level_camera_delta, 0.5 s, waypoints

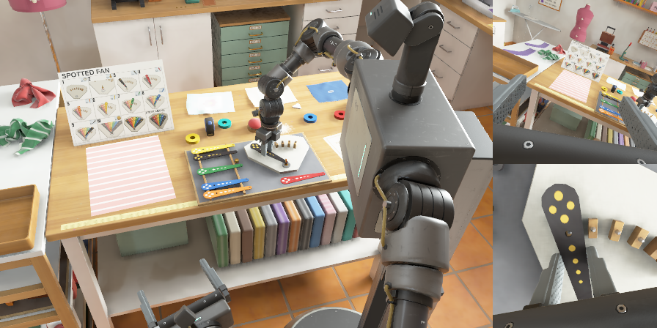R 92 1102 1361, -4 100 3, 63 0 77, 28. L -121 677 459, -49 9 87, 86 -9 49, 110. Camera 1152, 1 65 76, 100 -1 0

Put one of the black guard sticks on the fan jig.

R501509500500500500472 L500500500500500500500
